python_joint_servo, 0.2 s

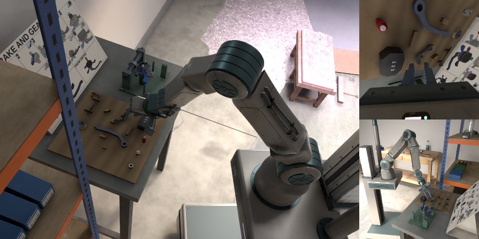R joints 6 37 -28 126 153 19 -86, 515 -282 909, 48 -37 -80, 87 11 48, 22. Torso joints 555. Base. Camera 512 424 1861, -14 -58 -80, -99 4 14
arm.servo_j([0.112, 0.649, -0.484, 2.191, 2.674, 0.323, -1.502])
arm.gripper.move(0.022)
torso.move(0.555)
base.move(0.000, 0.000, 0.000)

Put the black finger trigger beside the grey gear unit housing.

arm.servo_j([0.044, 0.754, -0.567, 2.140, 2.651, 0.358, -1.419])
